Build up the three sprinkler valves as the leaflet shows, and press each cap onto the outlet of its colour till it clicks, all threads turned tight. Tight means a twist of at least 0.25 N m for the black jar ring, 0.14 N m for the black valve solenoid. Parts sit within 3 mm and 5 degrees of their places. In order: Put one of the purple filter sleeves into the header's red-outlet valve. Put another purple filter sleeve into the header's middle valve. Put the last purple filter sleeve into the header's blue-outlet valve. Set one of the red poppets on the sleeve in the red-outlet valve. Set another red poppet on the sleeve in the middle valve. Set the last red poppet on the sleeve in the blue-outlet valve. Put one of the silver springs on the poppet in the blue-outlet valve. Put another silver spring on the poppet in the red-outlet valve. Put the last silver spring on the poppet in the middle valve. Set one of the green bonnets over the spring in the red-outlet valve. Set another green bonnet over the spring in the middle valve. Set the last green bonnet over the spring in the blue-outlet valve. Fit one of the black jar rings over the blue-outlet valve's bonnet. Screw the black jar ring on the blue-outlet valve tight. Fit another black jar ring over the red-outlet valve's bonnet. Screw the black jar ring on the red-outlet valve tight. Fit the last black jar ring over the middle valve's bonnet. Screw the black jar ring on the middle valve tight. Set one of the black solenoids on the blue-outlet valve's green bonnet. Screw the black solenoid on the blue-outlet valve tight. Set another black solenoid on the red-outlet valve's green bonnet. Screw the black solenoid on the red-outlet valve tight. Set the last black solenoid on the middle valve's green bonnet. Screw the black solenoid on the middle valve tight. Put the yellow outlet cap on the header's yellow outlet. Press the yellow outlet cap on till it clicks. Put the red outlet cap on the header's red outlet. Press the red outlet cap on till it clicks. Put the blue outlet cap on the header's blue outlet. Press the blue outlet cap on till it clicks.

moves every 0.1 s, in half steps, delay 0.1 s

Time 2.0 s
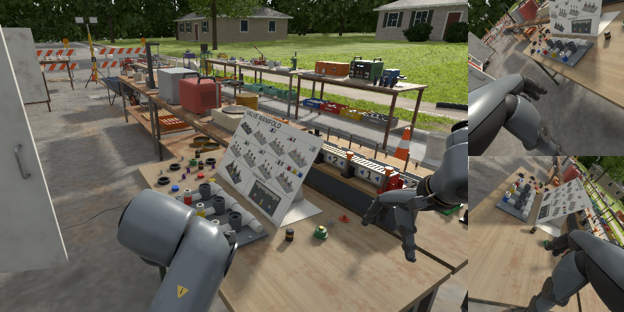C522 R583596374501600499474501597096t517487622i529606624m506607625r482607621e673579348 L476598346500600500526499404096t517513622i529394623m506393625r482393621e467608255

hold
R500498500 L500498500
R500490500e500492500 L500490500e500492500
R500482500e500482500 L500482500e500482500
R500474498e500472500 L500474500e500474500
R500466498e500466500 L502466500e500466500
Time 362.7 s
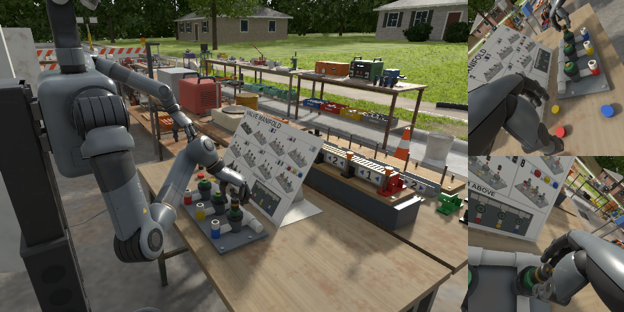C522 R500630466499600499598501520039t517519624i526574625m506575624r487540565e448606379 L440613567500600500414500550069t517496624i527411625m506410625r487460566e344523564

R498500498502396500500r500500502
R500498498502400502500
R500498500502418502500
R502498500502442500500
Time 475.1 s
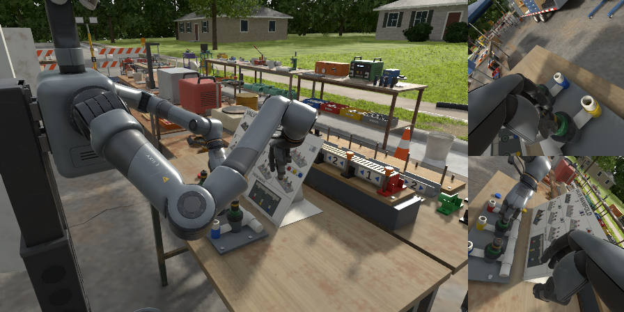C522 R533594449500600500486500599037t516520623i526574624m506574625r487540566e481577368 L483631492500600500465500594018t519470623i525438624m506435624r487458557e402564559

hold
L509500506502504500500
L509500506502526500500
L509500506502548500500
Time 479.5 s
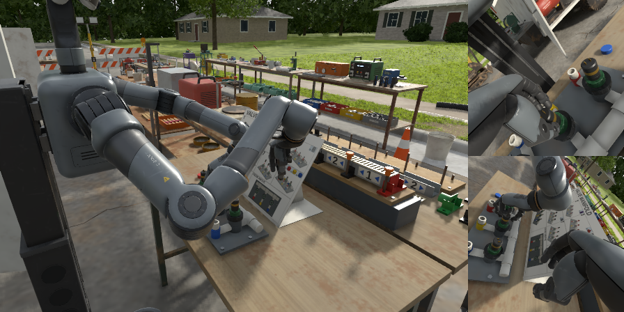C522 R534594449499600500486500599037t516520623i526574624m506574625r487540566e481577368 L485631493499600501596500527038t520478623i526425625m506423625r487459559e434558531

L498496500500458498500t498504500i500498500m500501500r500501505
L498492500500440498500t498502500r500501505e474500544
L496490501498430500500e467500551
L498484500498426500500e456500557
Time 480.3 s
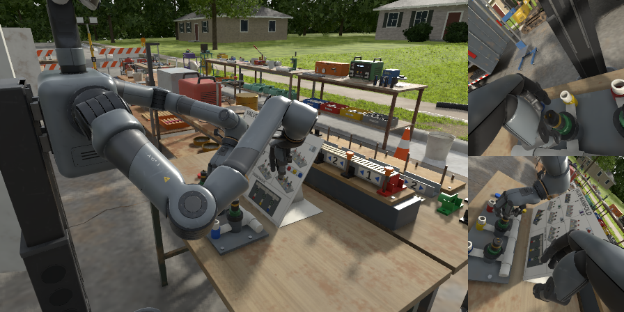C522 R534594449499600500486500599037t516520623i526574624m506574625r487540566e481577368 L484625493500600500540500592047t517485624i526421625m506422625r487460567e419559551

L504466532500468500500
L514482562500470500500
L519506590498468500500e466490527
L518526604498464500500
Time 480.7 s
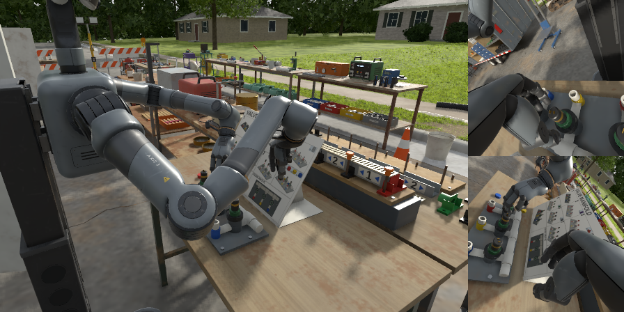C522 R534594449499600500486500599037t516520623i526574624m506574625r487540566e481577368 L486621503500600500514500599047t517485624i526421625m506422625r487460567e411556557

L512540608500460500500
L500548608500458500500
L488548606500456500500
L475548605502456500500e439508524
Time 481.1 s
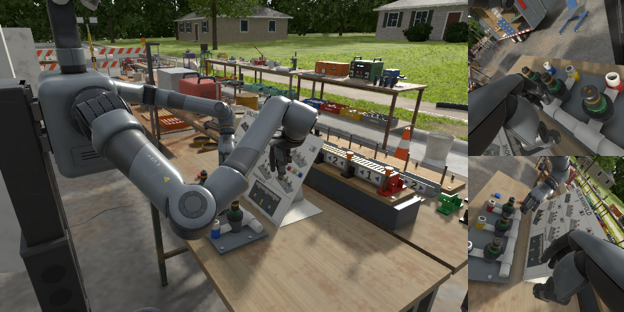C522 R534594449499600500486500599037t516520623i526574624m506574625r487540566e481577368 L488630527499600499483500599047t517485624i526421625m506422625r487460567e401559562

L467546602502456500500e439500524
L461544595500458500500
L457542584500458500500
L456536569502462500500
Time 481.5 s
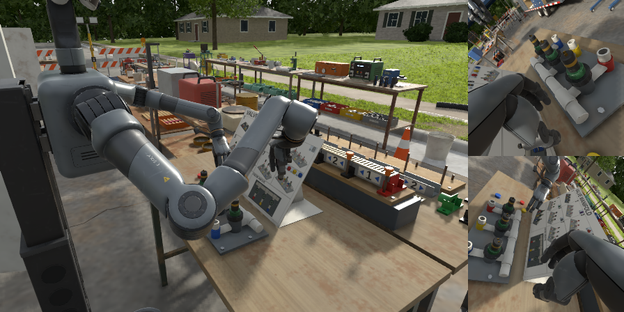C522 R534594449499600500486500599037t516520623i526574624m506574625r487540566e481577368 L481639547499600500455500589047t517485624i526421625m506422625r487460567e391560566

L460530555502466500500
L471530538500470500500
L482528524500476500500
L492516512500486500500
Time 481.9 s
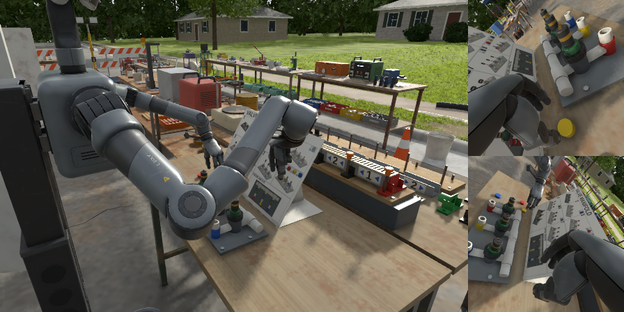C522 R533594449500600500486500599037t516520623i526574624m506574625r487540566e481577368 L472647560499600500431499572047t517485624i526421625m506422625r487460567e379561568

hold
hold
hold
L497516493e504500499
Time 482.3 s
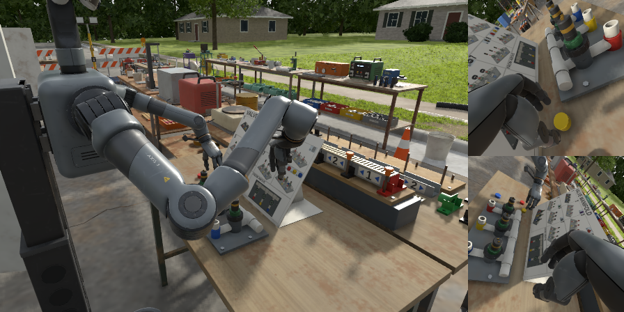C522 R534594449499600500486500599037t516520623i526574624m506574625r487540566e481577368 L472648561499600500428499570047t517485624i526421625m506422625r487460567e378561568

L494532489502502498500
L497540493
L497542496
L500534498
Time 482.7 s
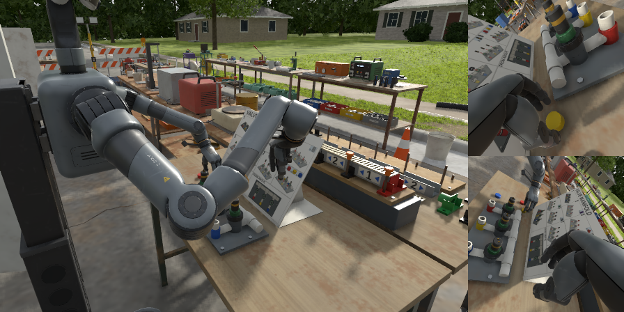C522 R534594449500600500486500599037t516520623i526574624m506574625r487540566e481577368 L471656559500600501429500570047t517485624i526421625m506422625r487460567e380564566

L500526498
L500514498
hold
hold
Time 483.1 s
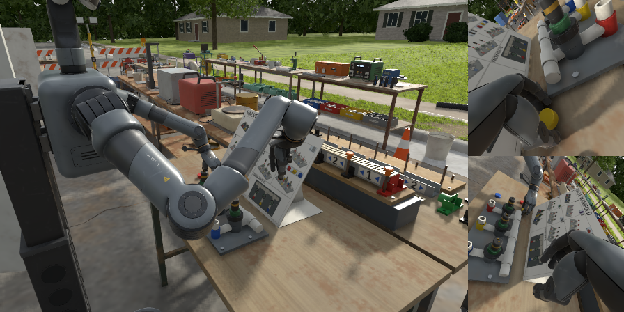C522 R534594449499600500486500599037t516520623i526574624m506574625r487540566e481577368 L471660559500600501429500570047t517485624i526421625m506422625r487460567e380567565

Lt500497500i500504500m500503500
Lt500495500i499506500m500505500
Lt500495500m500505500
Lt500495500i499506500m500505500
Lt500495500i499507500m500505500
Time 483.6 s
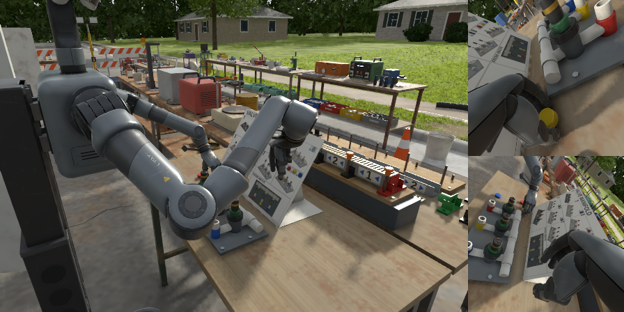C522 R534594449499600500486500599037t516520623i526574624m506574625r487540566e481577368 L471660559500600501429500570036t517480624i526427625m506427625r487460567e380567565

Lt500495500i499507500m500505500
Lt500495500i499507500m500505500
Lt500499500i500502500m500505500
Lt500493499i500504499m500502499r500500499
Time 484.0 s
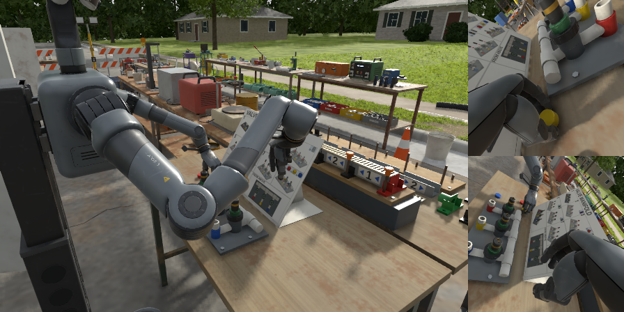C522 R534594449499600500486500599037t516520623i526574624m506574625r487540566e481577368 L471660559500600501429500570029t517478624i525433626m506432625r487460567e380566565

Lt501487497i500506498m500504498r500500497
L500496500t502481495i499508497m500506497
L500476500t502483495r500500497
L497450496t501483495i499510497m500508497r500500497
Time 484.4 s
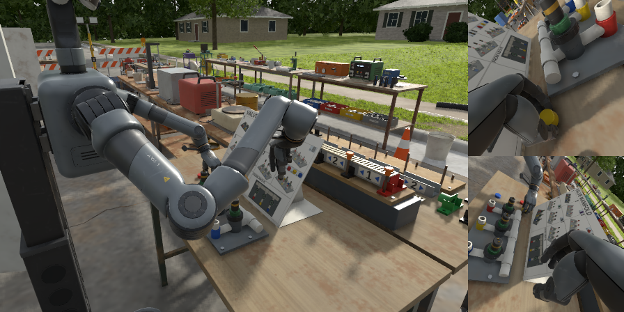C522 R534594449499600500486500599037t516520623i526574624m506574625r487540566e481577368 L471658559500600501429500570026t517475624i525434625m506432624r487460564e380565566

L483432477r500500497
L467426457r500500497e451442520
L453438438500498500500e448442516
L443454423500496500500t502483496r500499497
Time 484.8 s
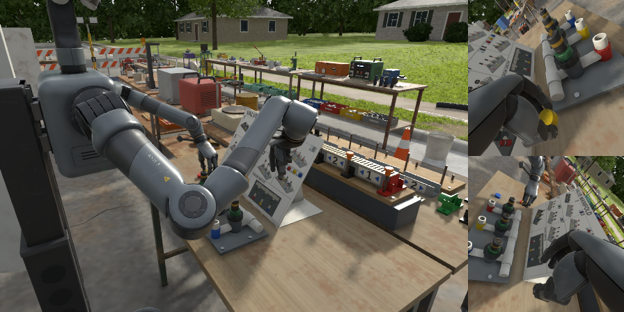C522 R534594449499600500486500599037t516520623i526574624m506574625r487540566e481577368 L464643551501600501428500570026t516475623i525434625m506432624r487460560e370554570

L437470416
L437482414498498502500
L440490412498496502500r500499498
L448494408
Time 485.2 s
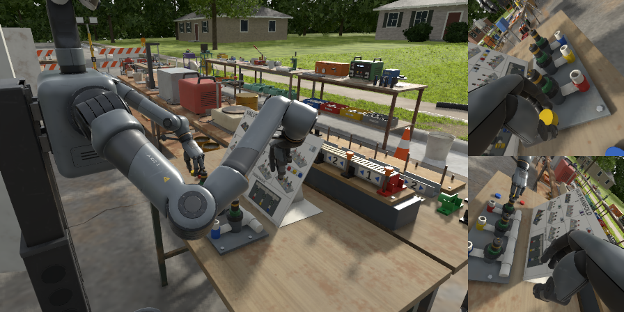C522 R534594449499600500486500599037t516520623i526574624m506574625r487540566e481577368 L451638532500600501426499568026t516475623i525434625m506432624r487459558e359548570

L473494399500496500500
L498494394500494500500
L521494394
L538496399498496500500
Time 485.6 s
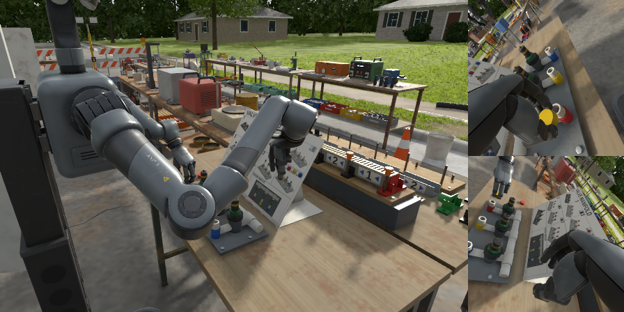C522 R533594449500600500486500599037t516520623i526574624m506574625r487540566e481577368 L449636509500600501425499566026t516475623i525434625m506432624r487458556e359558568

L553496402
L560496409500496498500
L561496423500496498500
L555500437500496500500
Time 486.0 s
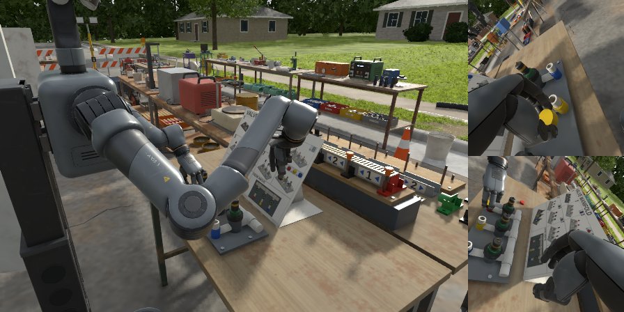C522 R534594449500600500486500599037t516520623i526574624m506574625r487540566e481577368 L461636489500600500423499564026t516475623i525434625m506432624r487458556e375576561

L540512456
L524522475
L510514490
hold
